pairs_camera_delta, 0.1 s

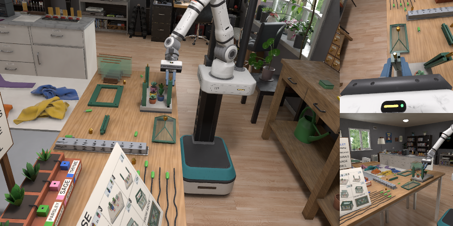R 2 -152 1397, -5 96 -26, -100 -7 -5, 21. Base. Camera 733, 8 -86 -50

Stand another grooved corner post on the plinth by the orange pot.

position x=+0 y=+4 z=+2 rotation rx=-0.3 ry=+0.0 rz=-0.1 grip=-11 | base forward=+0 left=+0 turn_left=+0.0
